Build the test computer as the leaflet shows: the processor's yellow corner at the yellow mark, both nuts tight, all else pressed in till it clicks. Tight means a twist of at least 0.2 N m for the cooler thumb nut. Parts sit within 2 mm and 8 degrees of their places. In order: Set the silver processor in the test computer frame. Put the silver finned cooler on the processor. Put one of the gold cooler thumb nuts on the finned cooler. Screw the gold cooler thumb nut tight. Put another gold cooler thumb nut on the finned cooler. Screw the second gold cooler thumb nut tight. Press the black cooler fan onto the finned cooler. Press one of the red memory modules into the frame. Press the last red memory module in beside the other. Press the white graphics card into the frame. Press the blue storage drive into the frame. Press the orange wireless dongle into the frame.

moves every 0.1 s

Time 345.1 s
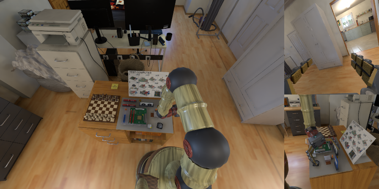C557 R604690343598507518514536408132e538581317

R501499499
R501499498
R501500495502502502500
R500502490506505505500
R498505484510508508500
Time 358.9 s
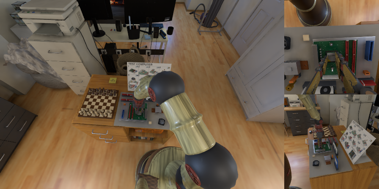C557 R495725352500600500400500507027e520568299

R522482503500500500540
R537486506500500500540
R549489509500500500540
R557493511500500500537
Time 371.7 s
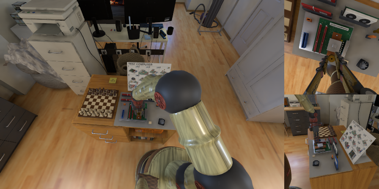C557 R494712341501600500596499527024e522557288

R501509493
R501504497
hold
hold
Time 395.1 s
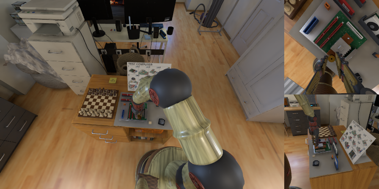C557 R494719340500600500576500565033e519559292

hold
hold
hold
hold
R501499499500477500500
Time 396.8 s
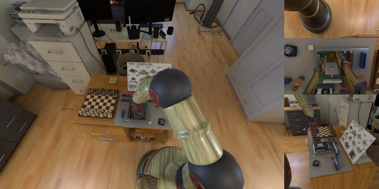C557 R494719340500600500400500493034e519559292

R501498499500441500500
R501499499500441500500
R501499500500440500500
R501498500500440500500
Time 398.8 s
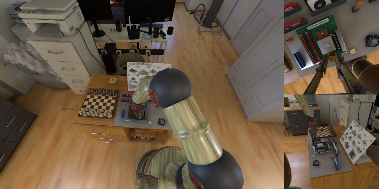C557 R494719340500600500587500451024e519559292

R500498499500557500500
R500498499500557500500
R500498499500556500500
R500498499500556501500
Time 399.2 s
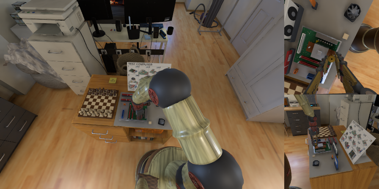C557 R494719340501600500526500403024e519560292

R500498499500557501500
R500498499500557501500
R500498500500557500500
R500498500501557500500
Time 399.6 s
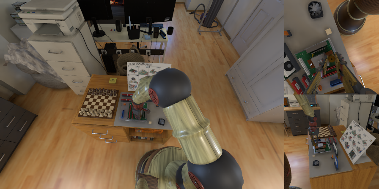C557 R494719340501600499449500414024e519560293

R500498500501557500500
R500498500501556501500
R500498500501556501500
R500498500501557500500
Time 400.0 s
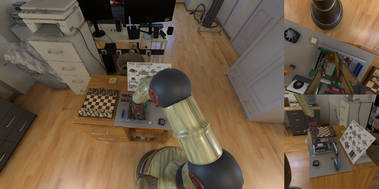C557 R494719340500600500403500476024e519559293

R500498500501557500500
R500498500501557500500
R500498500501557500500
R501498500500557500500
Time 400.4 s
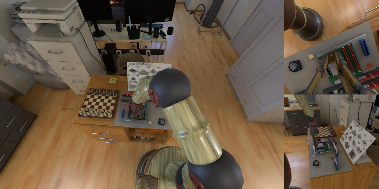C557 R494719340501600500415501552024e519560293

R501498500500558500500
R501498500501559500500
R500498499501558500500
R500498500501558500500
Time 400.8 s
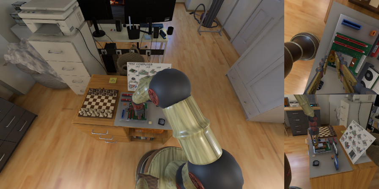C557 R494719340501600499478501598025e519560292

R501498500501558501500
R501499499501558500500
R500498500501553500500
R500499500500535500500
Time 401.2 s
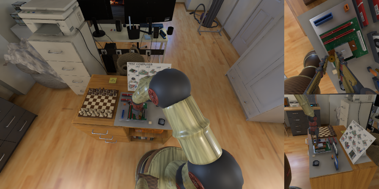C557 R494719340501600499551500586024e519560292

R501499500501515500500
hold
hold
R501499499500515500500
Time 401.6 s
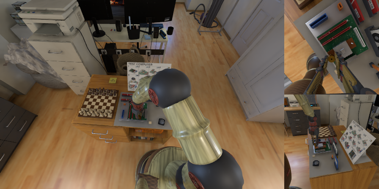C557 R493719340500600500557500582024e519560293

R501499499500527500500
R502499499500524500500
hold
hold
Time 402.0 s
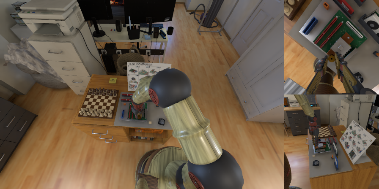C557 R494719340500600499576500565024e519560293

R501498500
R501498500501499500512
hold
hold
hold
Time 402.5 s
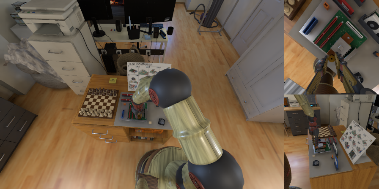C557 R494719340500600500576500565025e519560293

hold
hold
hold
R500499498500500500500
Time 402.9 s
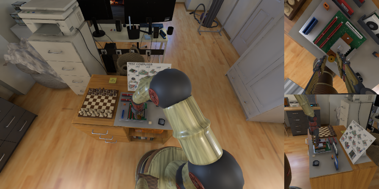C557 R494719340500600500576500565037e519559292

R500497498
R501491499
R502484500500499500500
R506480502500496500500
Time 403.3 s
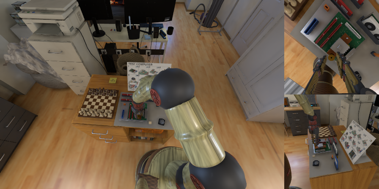C557 R494716340500600500575500566037e520558291

R511479507500490500500
R521483517500481500500
R532490526500472500500
R541498534500461500500
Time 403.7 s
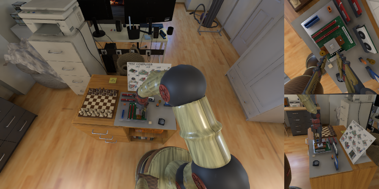C557 R504710348500600500552500586037e526555291

R546502538500453500500
R548505539501449499500
R549507538501448499500
R548508538501447499500
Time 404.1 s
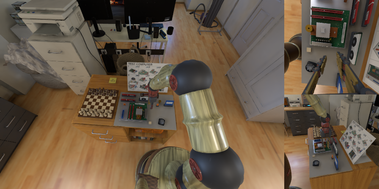C557 R523713363499600499483501599037e534559300

R547509537501447499500
R543510534501451499500
R538511529501456499500
R529511523501466499500
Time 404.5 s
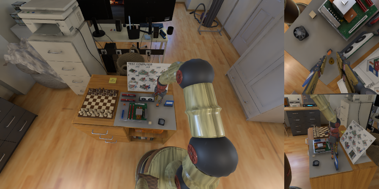C557 R539718377500600499426500568037e543566309

R522511517501475499500
R513511510501486499500
R506509504501493500500
R502505500
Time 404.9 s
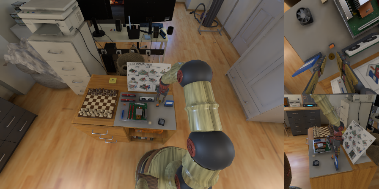C557 R544723380500600499415500553037e546571314

hold
hold
hold
R500501499
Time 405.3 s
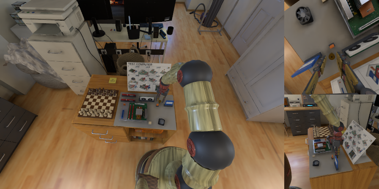C557 R544723381500600500415500553037e546571315

R501504500
R501508499
R501509499
R501506499
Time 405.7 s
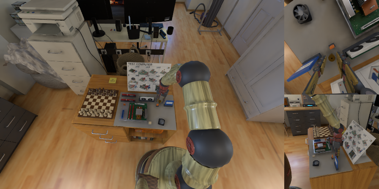C557 R544727380500600500415500553037e546574316

R501503499500500500478
hold
hold
hold
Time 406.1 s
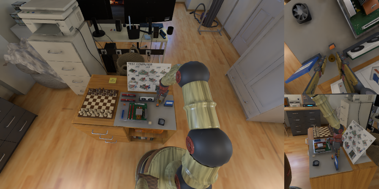C557 R544728380500600499415500553029e546574317

R500498499
hold
hold
hold
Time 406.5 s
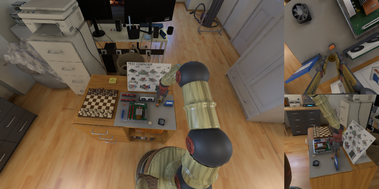C557 R544728380500600499415500553025e546574317

R501497499
R501491499501499500500
R500483499501497500500
R498476499500489500500
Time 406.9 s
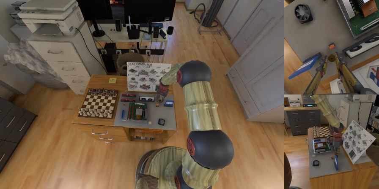C557 R544724380500600501414500550024e546572315

R496474497499480500500
R492475495499467500500
R487476495500456500500
R483480493500449500500
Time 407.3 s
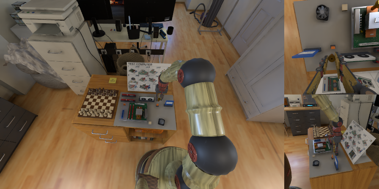C557 R539714379500600500400500502024e544566310

R480484492500446500500
R479488491500444500500
R477490491500444500500
R477493490499444500500
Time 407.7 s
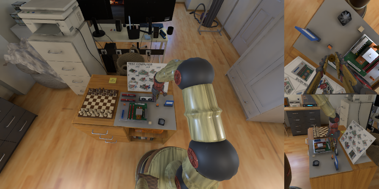C557 R530710376501600500428501431024e540563307

R477494490499444500500
R476495491500443501500
R476496490500443501500
R476497490500444500500
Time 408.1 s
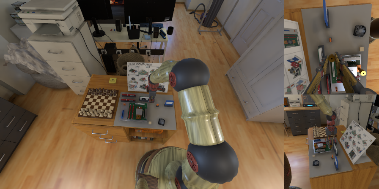C557 R520709373501600500499500400024e535561304

R477497490500444500500
R476498490500444501500
R476498490500444501500
R476499490500444500500
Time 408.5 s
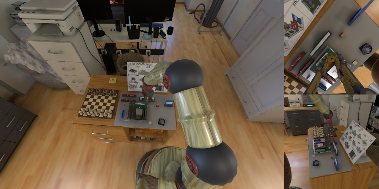C557 R511709369500600500571500429024e530561302

R476499490500444500500
R477500490500446500500
R477501491500450501500
R477504491499459501500
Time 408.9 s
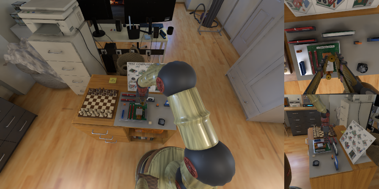C557 R501710366501600500600499495024e525561301

R479507492499470501500
R486509493500483500500
R494508496501492501500
R499504498
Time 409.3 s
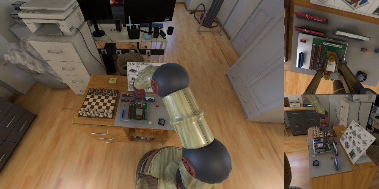C557 R496714364500600500598500517024e522563302

hold
hold
hold
R499499499
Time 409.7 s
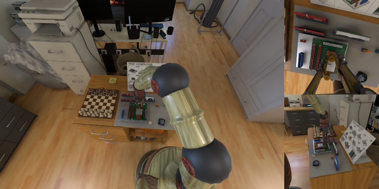C557 R496715364500600500598500517024e521564302

R499501500
R499502500
R500502500
R501503499
